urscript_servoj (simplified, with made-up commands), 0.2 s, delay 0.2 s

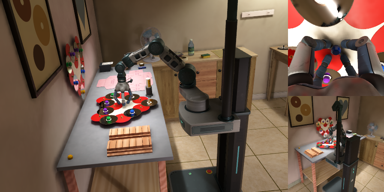R joints 81 -66 38 86 -3 53 -106, 533 -271 40, 5 1 -100, -5 100 1, 42, tips 0 -30 157, 31 0 158, 0 31 158, -30 0 158. Torso joints 584. Base. Camera 390 1329 793, -1 -91 -41, -100 5 -9
servoj([1.4108, -1.1521, 0.6610, 1.5076, -0.0452, 0.9229, -1.8452])
rq_move(188)
set_thumb([0.000, -0.030, 0.157])
set_index([0.031, 0.000, 0.158])
set_middle([0.000, 0.031, 0.158])
set_ring([-0.030, 0.000, 0.158])
set_torso([0.584])
set_base([0.000, 0.000, 0.0000])

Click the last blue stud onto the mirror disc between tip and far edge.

servoj([1.4110, -1.1525, 0.6609, 1.5079, -0.0453, 0.9220, -1.8452])
rq_move(208)
set_thumb([0.000, -0.024, 0.157])
set_index([0.024, 0.000, 0.158])
set_middle([0.000, 0.024, 0.158])
set_ring([-0.023, 0.000, 0.158])
set_base([0.000, 0.000, -0.0001])
